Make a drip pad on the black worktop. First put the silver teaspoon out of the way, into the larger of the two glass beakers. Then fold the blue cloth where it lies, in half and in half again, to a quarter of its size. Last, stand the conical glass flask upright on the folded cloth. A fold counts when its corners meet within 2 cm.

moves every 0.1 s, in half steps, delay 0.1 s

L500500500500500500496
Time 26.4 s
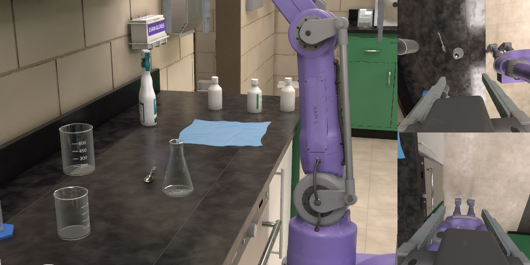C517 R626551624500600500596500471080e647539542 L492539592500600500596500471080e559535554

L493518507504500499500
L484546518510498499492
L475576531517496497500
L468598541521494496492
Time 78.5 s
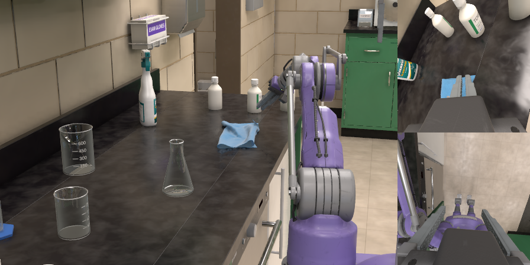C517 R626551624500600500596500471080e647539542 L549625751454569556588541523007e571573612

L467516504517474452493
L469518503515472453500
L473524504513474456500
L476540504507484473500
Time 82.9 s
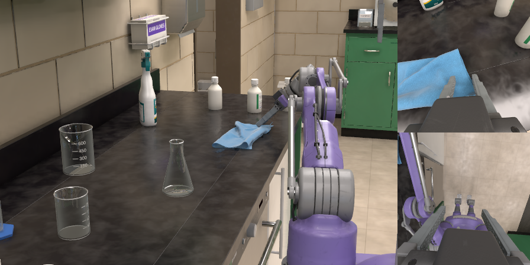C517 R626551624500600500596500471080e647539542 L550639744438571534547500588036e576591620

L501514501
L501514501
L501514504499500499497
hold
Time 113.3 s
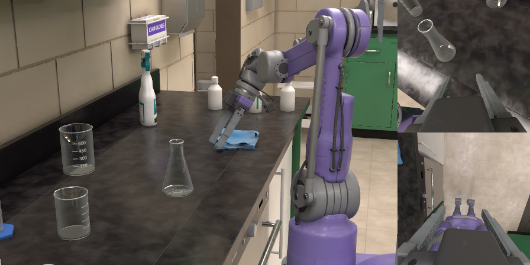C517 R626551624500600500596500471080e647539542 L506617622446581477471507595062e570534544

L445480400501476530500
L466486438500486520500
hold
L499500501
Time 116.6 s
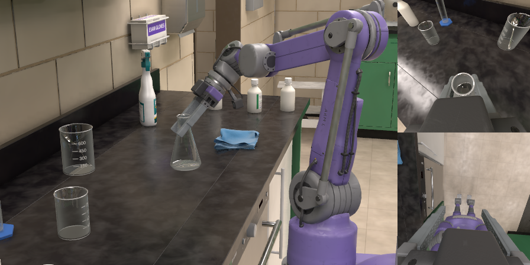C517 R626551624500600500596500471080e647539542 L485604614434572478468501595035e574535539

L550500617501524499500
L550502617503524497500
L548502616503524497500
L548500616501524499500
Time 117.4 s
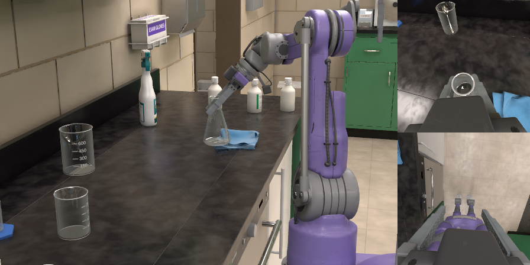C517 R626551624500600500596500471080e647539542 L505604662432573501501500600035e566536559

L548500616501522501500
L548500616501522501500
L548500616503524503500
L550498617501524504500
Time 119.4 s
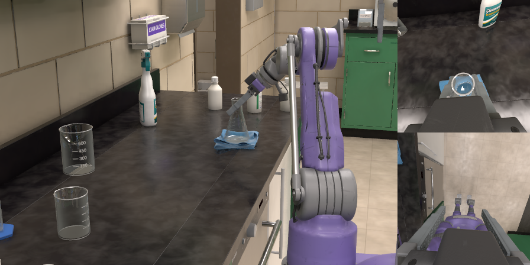C517 R626551624500600500596500471080e647539542 L522616703432571521529500596035e567549588

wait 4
L500498500500500500504
hold
L500500500500500500514
hold
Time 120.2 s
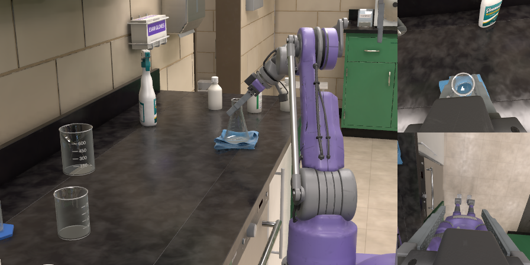C517 R626551624500600500596500471080e647539542 L522616703432571521529500596042e567549588

hold
hold
L504498499500500500513
L513494496
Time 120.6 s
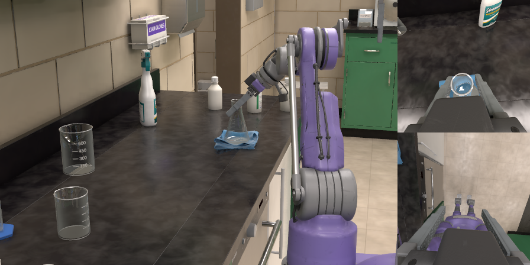C517 R626551624500600500596500471080e647539542 L522616703432571521529500596056e567549588

L528486491
L545478486
L557464483
L561444481
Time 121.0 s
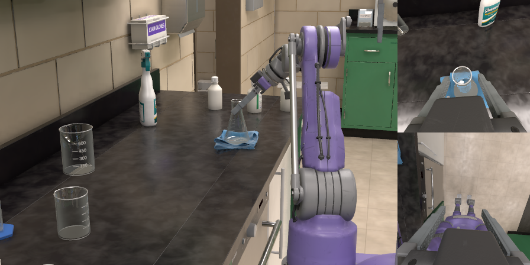C517 R626551624500600500596500471080e647539542 L530612700432571521529500596062e569547585

L561424481
L558408481
L541422487
L518462493
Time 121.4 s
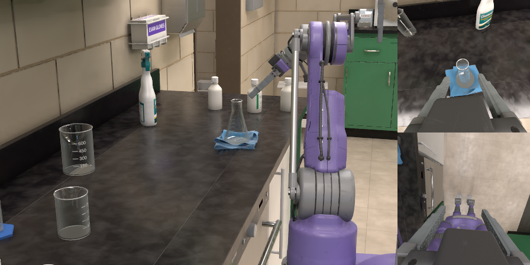C517 R626551624500600500596500471080e647539542 L541597697433571521529500596062e571545581

L503492500
hold
hold
hold
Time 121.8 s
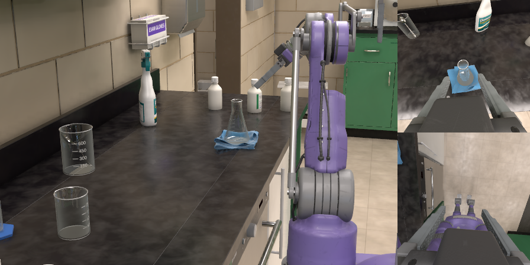C517 R626551624500600500596500471080e647539542 L544592696432571521529500596062e572544580

L490520501
L480542506
L470558507
L463568509
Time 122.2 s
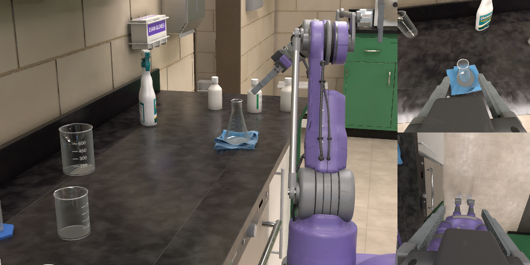C517 R626551624500600500596500471080e647539542 L540600697432571521529500596062e571545581

L459568510
L458560511
L452546514
L451532516
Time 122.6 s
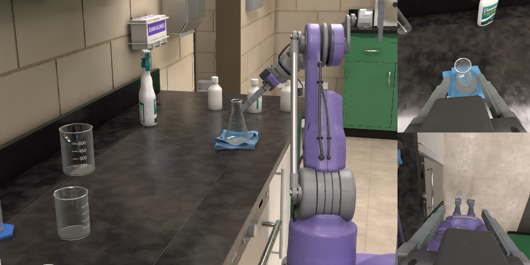C517 R626551624500600500596500471080e647539542 L531612699432570521529500596062e569546584

L456520513
L465512510
L480504506
hold
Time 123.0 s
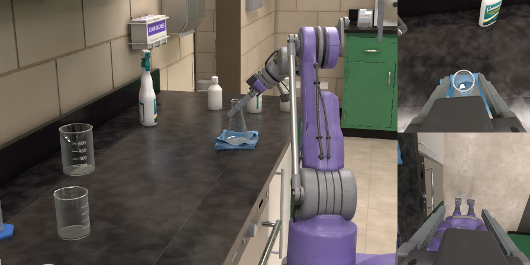C517 R626551624500600500596500471080e647539542 L522616702432571521529500596062e567548588

hold
hold
L500500500500500500460
L500500500500500500460
L500500500500500500460
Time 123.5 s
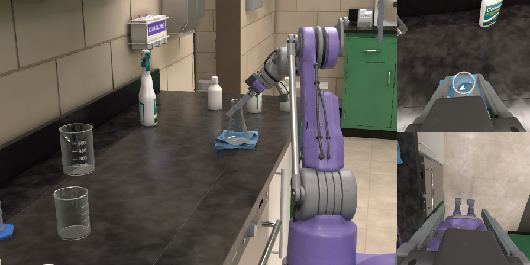C517 R626551624500600500596500471080e647539542 L522616702432571521529500596050e567548588

L500500500500500500460
L500500500500500500490
L500500500500500500490
L500494500500500500490
L501480499
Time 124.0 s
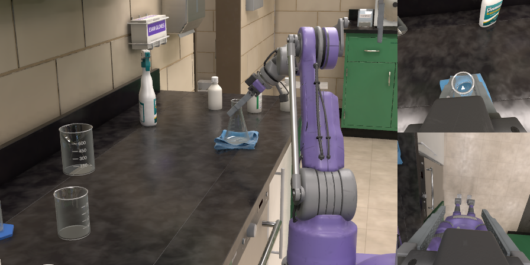C517 R626551624500600500596500471080e647539542 L522616702432571521529500596035e567548587

L506470494
L511464486
L515474479
L518494473
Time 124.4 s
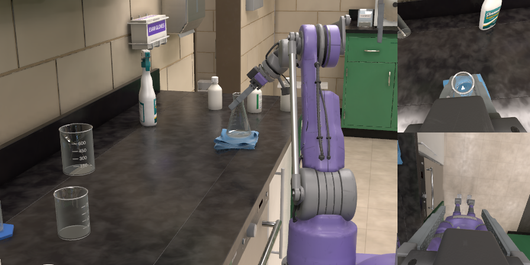C517 R626551624500600500596500471080e647539542 L524609699432571521529500596035e567546584

L514512477
L508522489
L504526496
L501526499
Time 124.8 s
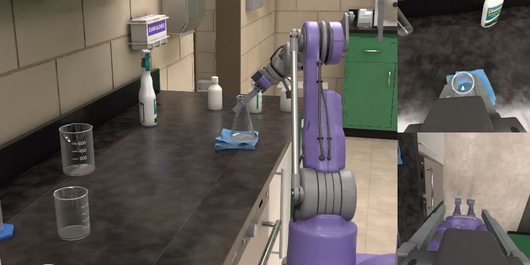C517 R626551624500600500596500471080e647539542 L527613696432571521529500596035e568545582

L500518500
L500508500
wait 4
L500500500500500500504
hold
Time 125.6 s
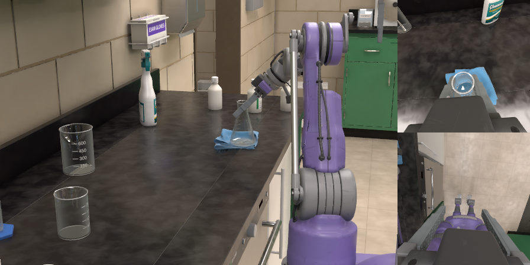C517 R626551624500600500596500471080e647539542 L527616696432571521529500596035e568545582

L500500500500500500514
hold
hold
hold
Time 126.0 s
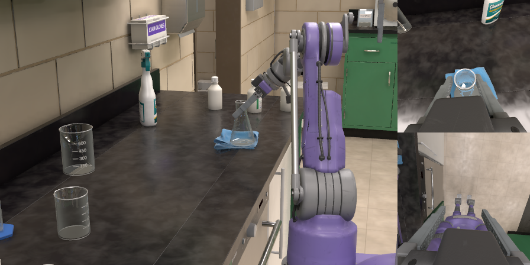C517 R626551624500600500596500471080e647539542 L527616696432571521529500596049e568545582

L504498499500500500513
L511494497
L525488491
L545478486
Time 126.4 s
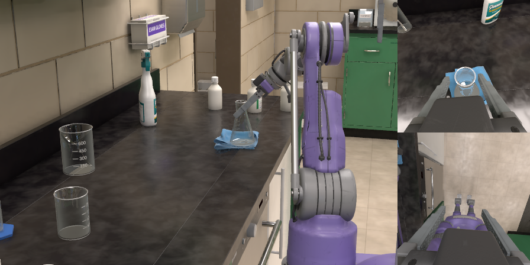C517 R626551624500600500596500471080e647539542 L528615695432571521529500596062e568545582

L558462481
L562444480
L561424481
L557408483
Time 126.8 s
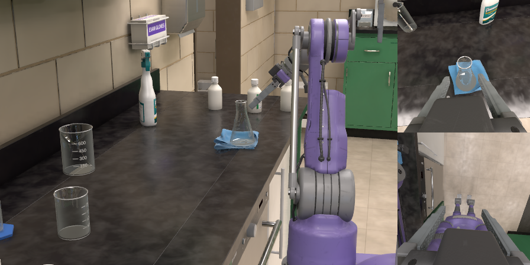C517 R626551624500600500596500471080e647539542 L543602691432571521529500596062e571542576

L541422487
L518462493
hold
hold
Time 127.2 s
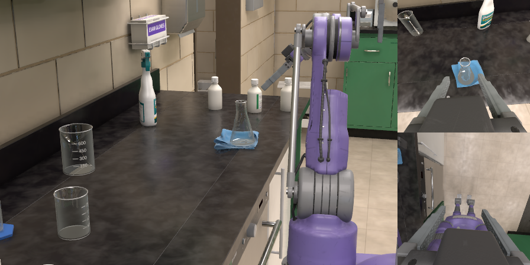C517 R626551624500600500596500471080e647539542 L548592689433571521529500596062e572541574

hold
hold
hold
hold
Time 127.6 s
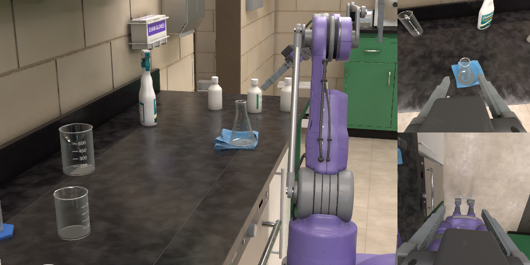C517 R626551624500600500596500471080e647539542 L548592689432571521529500596062e572541574

hold
hold
hold
hold
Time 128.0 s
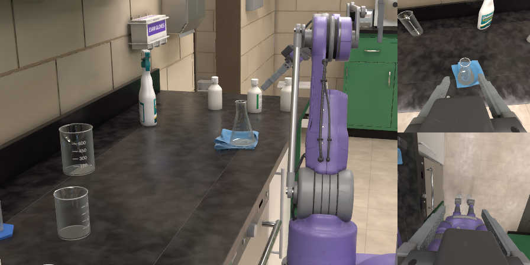C517 R626551624500600500596500471080e647539542 L548592689432571521529500596062e572541574

done
